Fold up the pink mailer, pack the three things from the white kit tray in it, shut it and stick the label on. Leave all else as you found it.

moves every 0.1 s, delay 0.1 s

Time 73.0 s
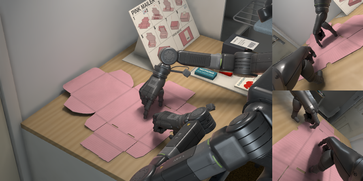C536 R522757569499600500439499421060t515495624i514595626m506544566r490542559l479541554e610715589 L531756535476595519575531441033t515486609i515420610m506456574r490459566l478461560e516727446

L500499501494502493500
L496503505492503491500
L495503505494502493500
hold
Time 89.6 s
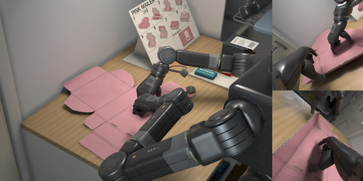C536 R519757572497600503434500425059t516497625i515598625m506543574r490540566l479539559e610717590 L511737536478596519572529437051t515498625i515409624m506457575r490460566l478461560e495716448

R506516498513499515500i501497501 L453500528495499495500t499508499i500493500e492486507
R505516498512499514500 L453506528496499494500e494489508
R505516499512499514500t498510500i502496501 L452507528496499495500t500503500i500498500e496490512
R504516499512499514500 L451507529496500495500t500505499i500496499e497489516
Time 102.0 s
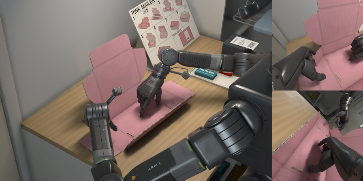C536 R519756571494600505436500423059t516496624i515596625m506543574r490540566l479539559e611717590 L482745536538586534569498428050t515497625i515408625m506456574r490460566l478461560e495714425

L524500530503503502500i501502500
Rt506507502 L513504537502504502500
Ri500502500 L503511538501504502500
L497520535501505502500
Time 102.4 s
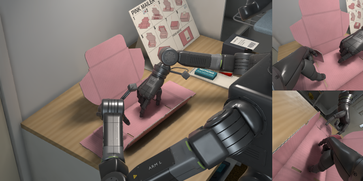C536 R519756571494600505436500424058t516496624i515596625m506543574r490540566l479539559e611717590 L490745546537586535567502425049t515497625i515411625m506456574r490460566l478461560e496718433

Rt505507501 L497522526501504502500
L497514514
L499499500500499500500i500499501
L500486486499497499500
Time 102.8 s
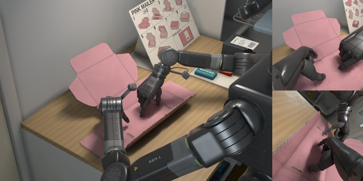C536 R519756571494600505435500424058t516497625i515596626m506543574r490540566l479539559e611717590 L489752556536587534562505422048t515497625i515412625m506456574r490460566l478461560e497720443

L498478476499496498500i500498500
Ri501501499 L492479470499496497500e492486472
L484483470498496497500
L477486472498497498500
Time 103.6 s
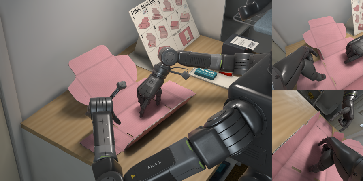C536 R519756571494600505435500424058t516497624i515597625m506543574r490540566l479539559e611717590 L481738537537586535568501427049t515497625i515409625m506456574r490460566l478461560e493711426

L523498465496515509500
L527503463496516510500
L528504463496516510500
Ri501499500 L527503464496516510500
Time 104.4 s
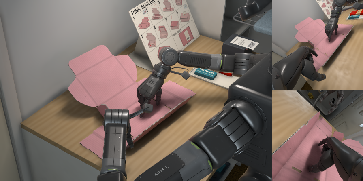C536 R519756571494600505435500424058t515497624i515596625m506543574r490540566l479539559e611717590 L499737507522596514534506406049t515497625i516409625m506456574r490460566l478461560e498696400

L531518478499504502500
L519511489
Rt504509501
hold
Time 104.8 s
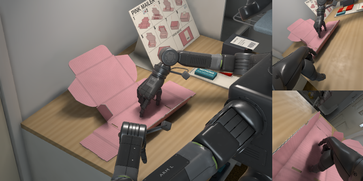C536 R519757571494600505435500424058t515497624i515596625m506543574r490540566l479539559e611717590 L510742498518598511526506404049t515497625i516409625m506456574r490460566l478461560e502689391

hold
Ri501498500
Rt504510501 L499500502
L498501503
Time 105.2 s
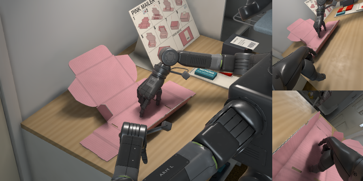C536 R519757571494600505435500424059t515497624i515597625m506543574r490540566l479539559e611717590 L510742498519598511526506404049t515497625i516409625m506456574r490460566l478461560e502689391

Ri501498501 L497501504
L498501503
hold
Rt504511502i501497501
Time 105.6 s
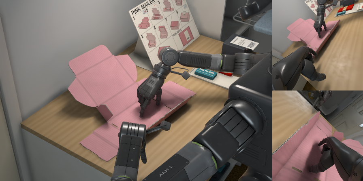C536 R519757571494600505435500424058t515497624i515597625m506543574r490540566l479539559e611717590 L510742498519598511526506404049t515497625i516409625m506456574r490460566l478461560e502690392

hold
L499502502
Ri501497501 L498514506
L495525511
Ri501496501 L485519517500501499500
L475505522500503498500e491514520
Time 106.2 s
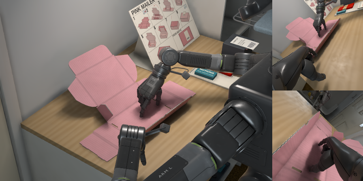C536 R519756571494600505435500424058t515497624i515597625m506543574r490540566l479539559e611717590 L509747500519598511526506404049t515497625i516409625m506456574r490460566l478461560e501694394

Ri501496501 L470496527500505497500
L473497531500506496500i499500500
Rt503512501 L480498535500508493500i499499500
L489499538500509491500
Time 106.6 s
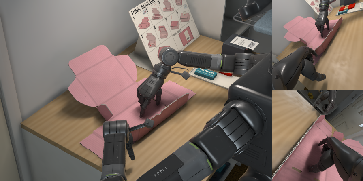C536 R519756571494600505435500424058t515497624i515596625m506543574r490540566l479539559e611717590 L499748509523597510520505402049t515497625i516410626m506456574r490460566l478461560e497701403

L503498537500510490500
L515497533500510491500
L526498524499510491500i500498499
L532501515499510492500
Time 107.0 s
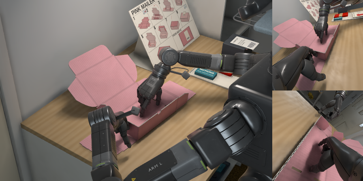C536 R519756571494600505435500424058t515497624i515596625m506543574r490540566l479539559e611717590 L500747523537593506507503400049t515497625i515410626m506456574r490460566l478461560e494708420

Rt503512502i501495501 L534509506499509492500
L531515501499508493500i500498500
L520513499499505495500
L506504500
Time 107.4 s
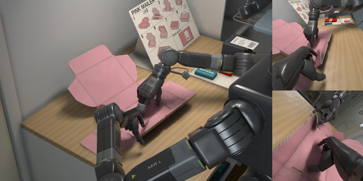C536 R519756571494600505435500424058t515497624i515596625m506543574r490540566l479539559e611717590 L512750526547588500495502400050t515497625i515409625m506456574r490460566l478461560e495713426

L488492501500497503500
L475484499501493506500
L468483490501490509500
L468487480501489509500t500499499i501504497
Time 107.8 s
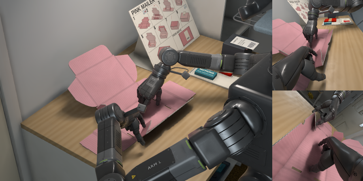C536 R519756571494600505435500424058t515497625i515596625m506543574r490540566l479539559e611717590 L510748526545589501497502400050t515497625i514408625m506456574r490460566l478461560e494712425

L469492470501491507500t500496496i501510489
Ri501495501 L471495466501495505500t500494492i500506493
L474499475502503505500i500504492
Ri501494501 L479502488504511506500t500497494i500503494
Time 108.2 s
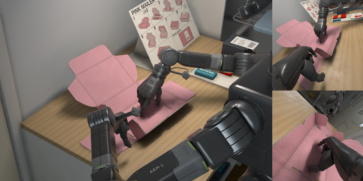C536 R519756571494600505435500424058t515497624i515596625m506543574r490540566l479539559e611717590 L498744515535593507509504400041t515493621i515417617m506456574r490460566l478461560e495705412

L482505498505516506500t500496493i500502497
L484505501506518507500t500493497i500505500m500500499r500500499l501500499e497503509
L484505502507519507500t500499497i500500498m500501500r501500500l501500500
Ri502495501 L484505502507519507500t499498500i500502499m500500499r500500499
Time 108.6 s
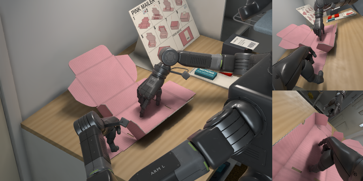C536 R519756571494600505435500424058t515497624i515596625m506543574r490540566l479539559e611717590 L490746512528596508490511401034t516487613i515420613m506456574r490460566l478461559e495704411

L484504503507518507500t500494499i501506498m500500498r500500498l500500498
L485504503506518507500t500500499i500500499m500499500r499500500l500500501
L485505502506518507500t500498499i500502499m500500499r500500499l500500499
L484505501506518507500t500504498i499495500m500500502r500500501l500500501
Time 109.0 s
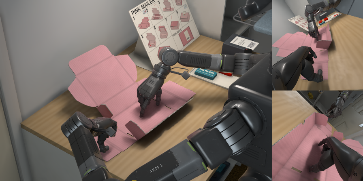C536 R519756571494600505435500424058t515497624i515596625m506543574r490540566l479539559e611717590 L483748512521597511464518408027t515483612i516425611m506456573r490460565l479461558e494707417

Rt503513501 L484505502507518507500r500500501
L484507502506517507500
L487516505504512505500t500501499
L489523507502506502500
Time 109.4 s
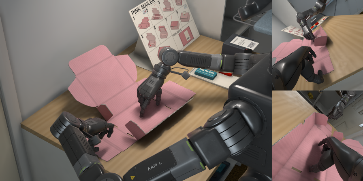C536 R519756571494600505435500424058t515497624i515596625m506543574r490540566l479539559e611717590 L477750512515598515441521422033t515486610i515420611m506456574r490460566l478461559e493709424

Ri501494501 L493519506
hold
hold
Rt502513502
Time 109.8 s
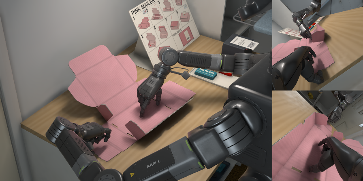C536 R519756571494600505435500424058t515497624i515596625m506543574r490540566l479539559e611717590 L474756514514598516436522426033t515487609i515420611m506456575r490460566l478461559e493712429

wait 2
Rt502514502
hold
L501500500
hold
L500500501
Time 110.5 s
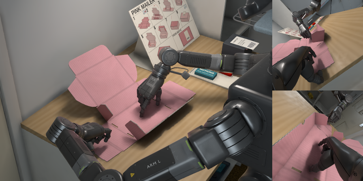C536 R519756571494600505435500424058t515497625i515596625m506543574r490540566l479539559e611717590 L474756514514598516437521426033t515487609i515420611m506456575r490460566l478461559e493711429

Rt502513501
Ri501493500
L500503502499500501500
Ri501493501 L501510503498500502500
L502513505497501503500
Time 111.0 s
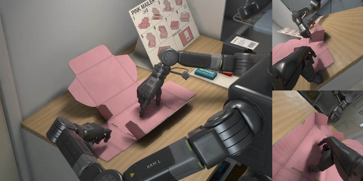C536 R519757571494600505435500424059t515496624i515596624m506543574r490540566l479539559e611717590 L474757514513598515436520425033t515487609i515420611m506456575r490460566l478461559e493711429

L503508505
L504502505
L505501506
L505501507
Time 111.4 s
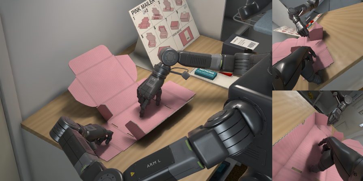C536 R519757571494600505435500424058t515496624i515596625m506543574r490540566l479539559e611717590 L475760515511599513435517426033t515486609i515420611m506456575r490460566l478461559e493712430

Ri501493502 L505501507
L505501507
hold
Rt502514501 L504502505t500497500
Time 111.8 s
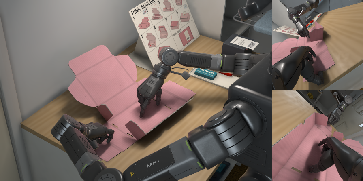C536 R519756571494600505435499424058t515496624i515595626m506543574r490540566l479539559e611717590 L476759516510599513436516425036t516489610i515420611m506456575r490460566l478461559e493712431

hold
Lt499496500
Rt503515502 L504502504502500498500t499495499
R502516499 L504498504506500494500
R501517499 L504493505511500490500t500494499e503504498
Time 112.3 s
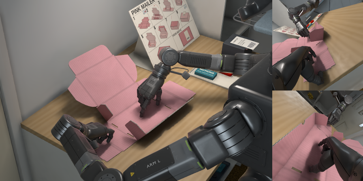C536 R519756571494600505435499424058t515496624i515596626m506543574r490540566l479539559e611717590 L476759516511598514436518425036t515489610i515420611m506456575r490460566l478461559e493712431

L504488506511501490500t500494498
R501518499t503516502 L505483506508501492500t500492497
R502518499i501495500 L507481508
Rt502517502 L510479511501501498500t500491496
